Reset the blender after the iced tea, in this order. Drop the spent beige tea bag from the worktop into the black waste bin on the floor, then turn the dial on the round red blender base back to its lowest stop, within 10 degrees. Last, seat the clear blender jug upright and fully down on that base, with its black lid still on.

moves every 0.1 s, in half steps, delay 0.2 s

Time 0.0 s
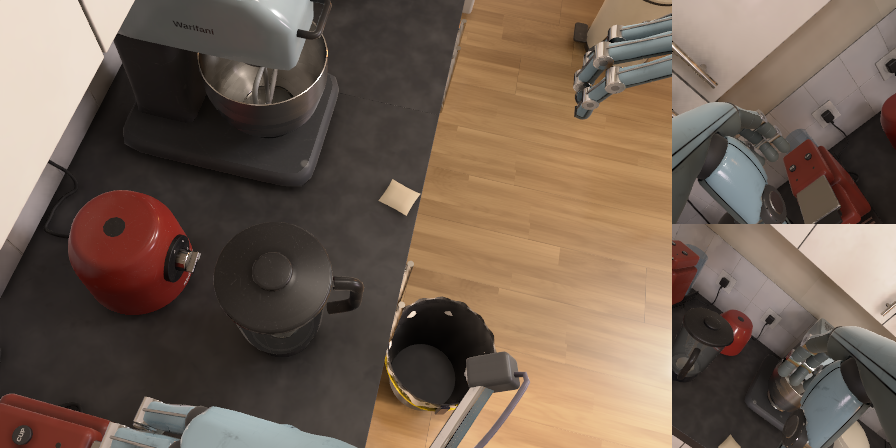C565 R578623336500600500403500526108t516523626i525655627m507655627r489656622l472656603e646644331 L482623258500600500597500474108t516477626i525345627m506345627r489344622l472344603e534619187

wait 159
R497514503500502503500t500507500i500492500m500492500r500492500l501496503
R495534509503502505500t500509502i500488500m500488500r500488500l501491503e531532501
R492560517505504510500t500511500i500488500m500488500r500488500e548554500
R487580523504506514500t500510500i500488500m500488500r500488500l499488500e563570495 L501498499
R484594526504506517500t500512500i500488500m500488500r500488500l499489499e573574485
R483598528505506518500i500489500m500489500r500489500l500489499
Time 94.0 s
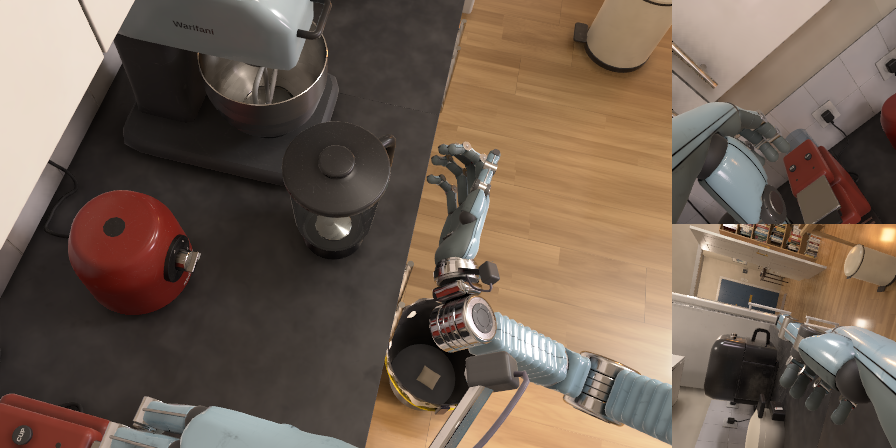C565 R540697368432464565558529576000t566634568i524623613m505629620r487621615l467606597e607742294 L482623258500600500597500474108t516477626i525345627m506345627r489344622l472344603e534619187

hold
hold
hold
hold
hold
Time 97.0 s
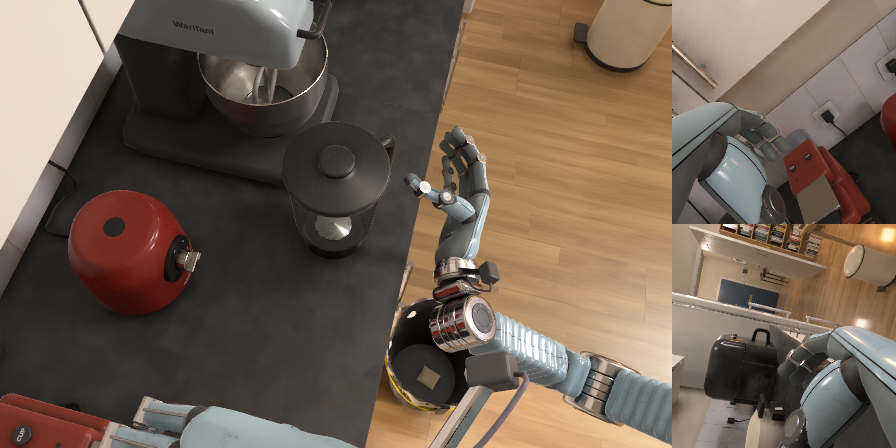C565 R540697368432464565558529576108t516524626i525655627m507656627r488656622l472656603e607742294 L482623258500600500597500474108t516477626i525345627m506345627r489344622l472344603e534619187

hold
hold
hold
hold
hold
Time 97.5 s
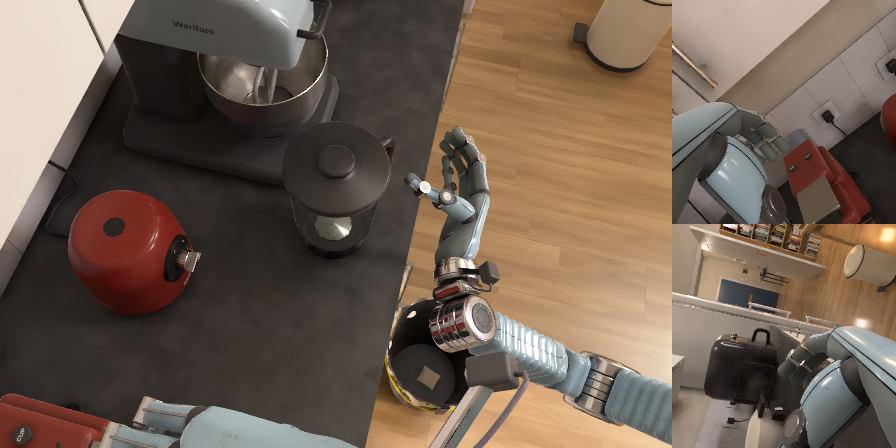C565 R540697368432464565558529576108t516524626i525655627m507656627r488656622l472656603e607742294 L482623258500600500597500474108t516477626i525345627m506345627r489344622l472344603e534619187

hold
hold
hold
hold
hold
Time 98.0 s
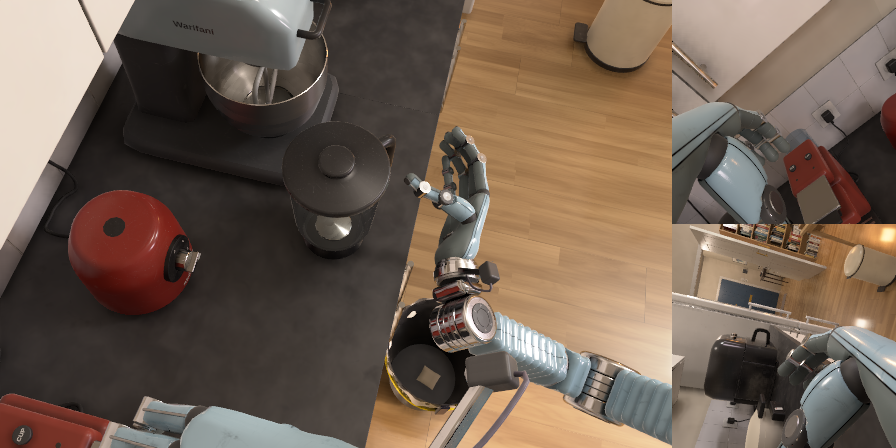C565 R540697368432464565558529576108t516524626i525655627m507656627r488656622l472656603e607742294 L482623258500600500597500474108t516477626i525345627m506345627r489344622l472344603e534619187

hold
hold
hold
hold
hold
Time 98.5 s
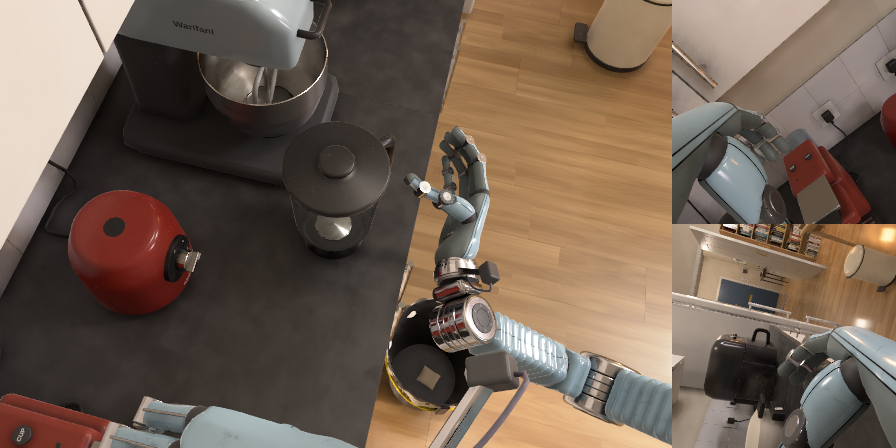C565 R540697368432464565558529576108t516524626i525655627m507656627r488656622l472656603e607742294 L482623258500600500597500474108t516477626i525345627m506345627r489344622l472344603e534619187

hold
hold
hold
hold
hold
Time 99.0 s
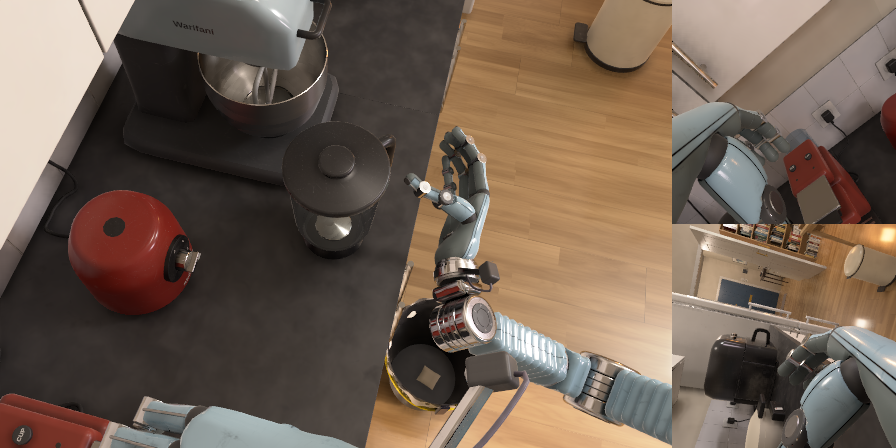C565 R540697368432464565558529576108t516524626i525655627m507656627r488656622l472656603e607742294 L482623258500600500597500474108t516477626i525345627m506345627r489344622l472344603e534619187

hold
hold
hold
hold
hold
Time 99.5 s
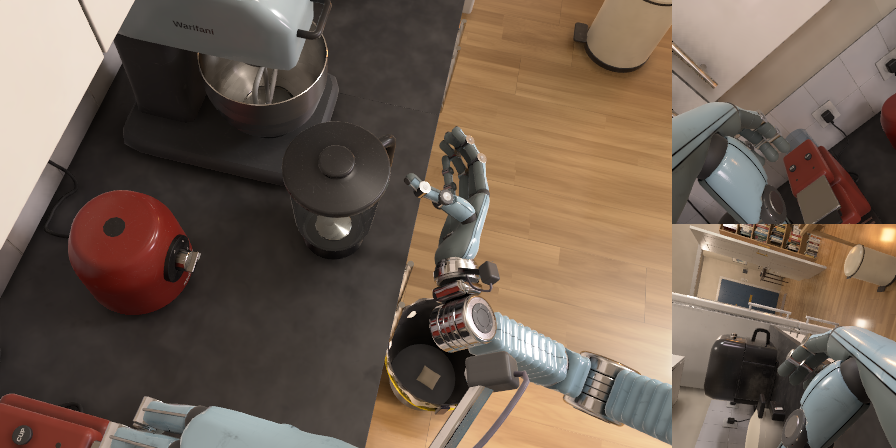C565 R540697368432464565558529576108t516524626i525655627m507656627r488656622l472656603e607742294 L482623258500600500597500474108t516477626i525345627m506345627r489344622l472344603e534619187

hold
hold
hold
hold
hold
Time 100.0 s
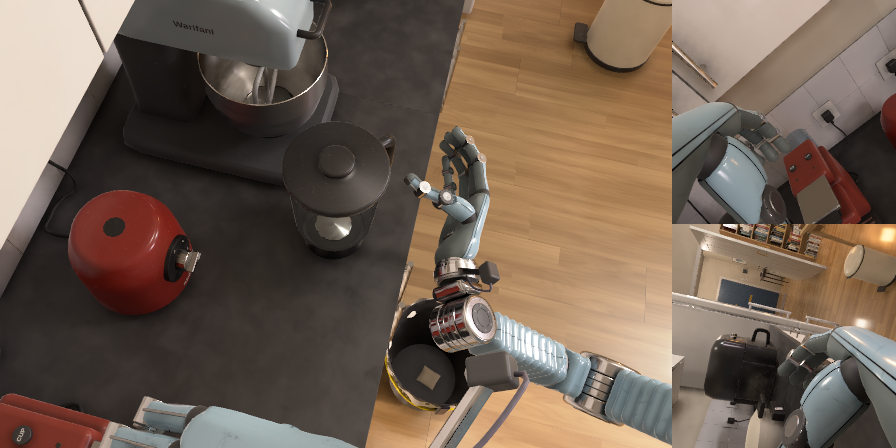C565 R540697368432464565558529576108t516524626i525655627m507656627r488656622l472656603e607742294 L482623258500600500597500474108t516477626i525345627m506345627r489344622l472344603e534619187

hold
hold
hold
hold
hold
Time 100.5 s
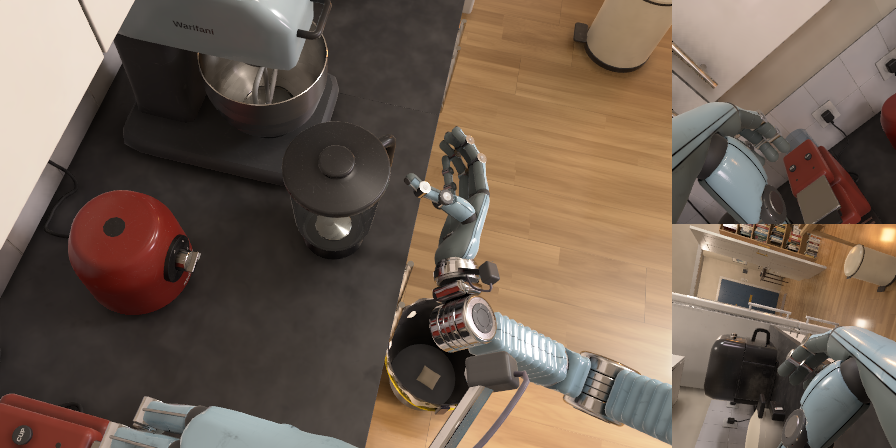C565 R540697368432464565558529576108t516524626i525655627m507656627r488656622l472656603e607742294 L482623258500600500597500474108t516477626i525345627m506345627r489344622l472344603e534619187

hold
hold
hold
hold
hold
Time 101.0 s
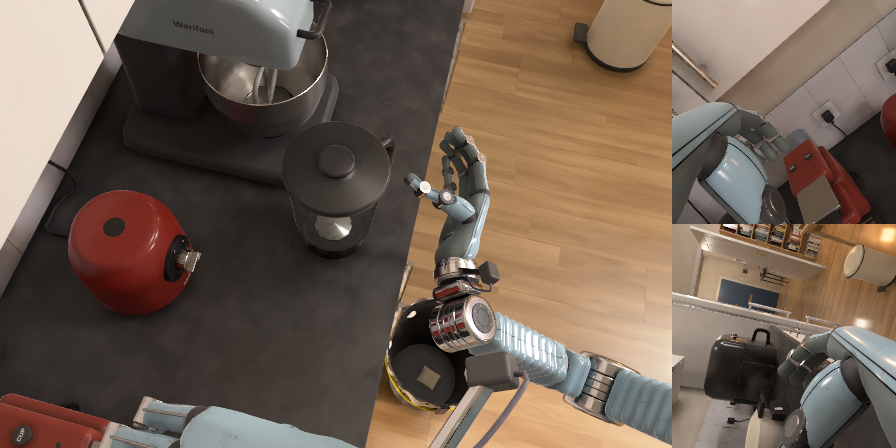C565 R540697368432464565558529576108t516524626i525655627m507656627r488656622l472656603e607742294 L482623258500600500597500474108t516477626i525345627m506345627r489344622l472344603e534619187

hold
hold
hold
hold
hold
